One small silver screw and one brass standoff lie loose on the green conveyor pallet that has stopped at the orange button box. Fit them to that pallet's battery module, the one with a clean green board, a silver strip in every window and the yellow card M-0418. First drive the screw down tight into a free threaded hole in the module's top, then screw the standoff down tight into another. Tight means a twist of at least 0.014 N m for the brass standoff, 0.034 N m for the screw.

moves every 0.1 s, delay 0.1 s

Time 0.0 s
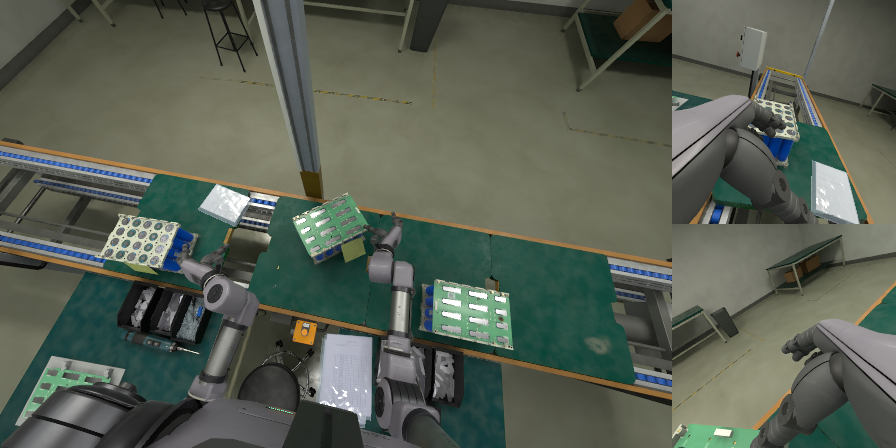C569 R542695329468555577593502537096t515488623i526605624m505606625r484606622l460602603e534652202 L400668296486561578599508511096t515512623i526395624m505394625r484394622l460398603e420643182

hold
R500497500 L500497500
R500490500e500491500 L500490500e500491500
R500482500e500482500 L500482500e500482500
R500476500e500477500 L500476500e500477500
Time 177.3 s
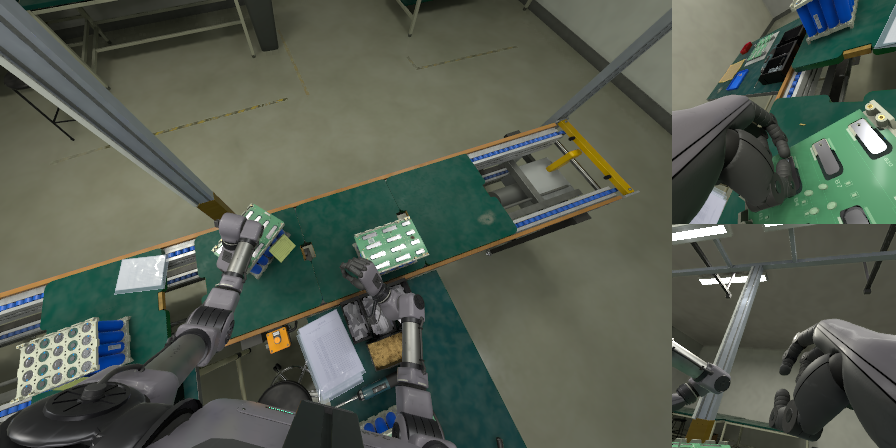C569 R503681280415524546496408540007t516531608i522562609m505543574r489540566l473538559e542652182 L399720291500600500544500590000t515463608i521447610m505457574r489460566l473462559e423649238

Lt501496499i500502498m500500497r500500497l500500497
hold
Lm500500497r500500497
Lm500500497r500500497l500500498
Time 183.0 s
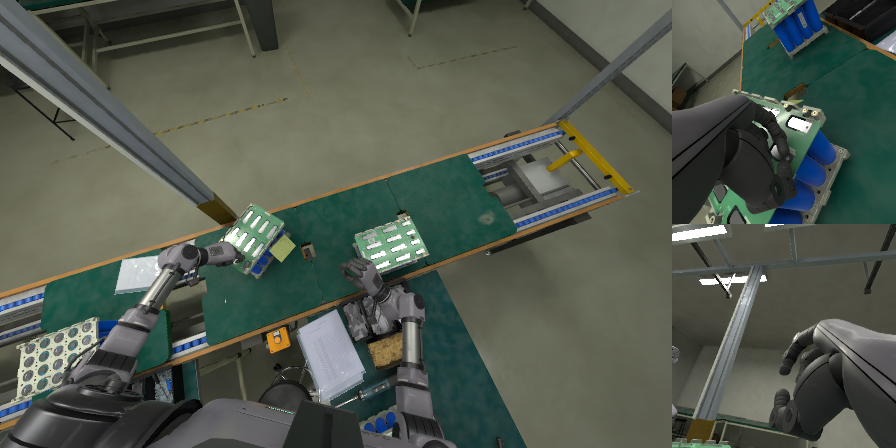C569 R503681280414524546496408540007t516531608i522562609m505543574r489540566l473538559e542652182 L398721293499600499416499446000t516465608i522442609m505456574r489460566l473462559e381632216

L500500499502453500500
L500500500502456500500
L500500499502455500500
L500499499501456501500
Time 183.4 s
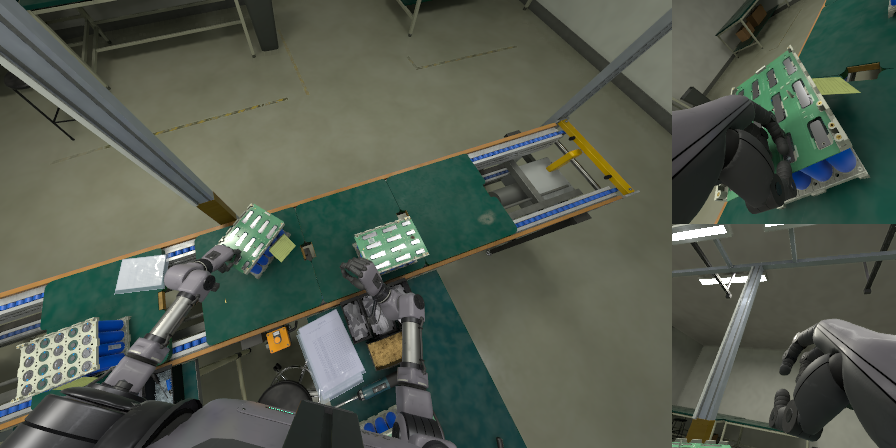C569 R503681280415524546496408540007t516531608i522562609m505543574r489540566l473538559e542652182 L398721293500600499467499406000t516464608i522442609m505456574r489460566l473462559e386634200

L501500499501454501500
L500500499501453501500
L501500499501448501500
L500500499501446501500
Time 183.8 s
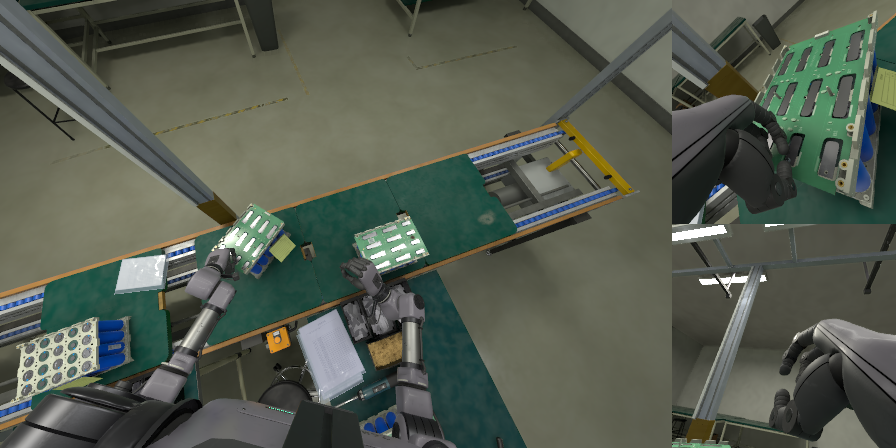C569 R503681280415524546496408540007t516531608i522562609m505543574r489540566l473538559e542652182 L398721292501600499531499405000t516464608i522442609m505456574r489460566l473462559e400641193

L501500499501442501500
L501500499500442501500
L502500498500442501500
L502500499499442501500
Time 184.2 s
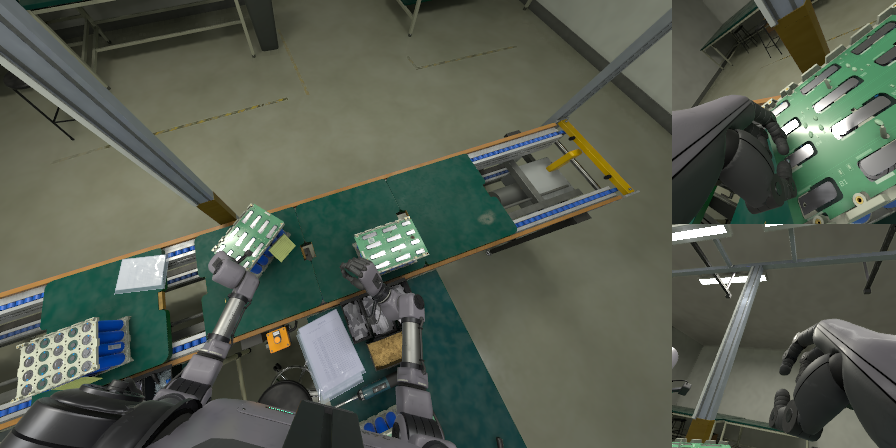C569 R503681280415524546496408540007t516531608i522562609m505543574r489540566l473538559e542652182 L398721291501600500590499456000t515465608i522443609m505456574r489460566l473462559e416648199

L502500499499442501500
L502499500499441501500
L503500500499442501500
L503500500499442500500t500500501
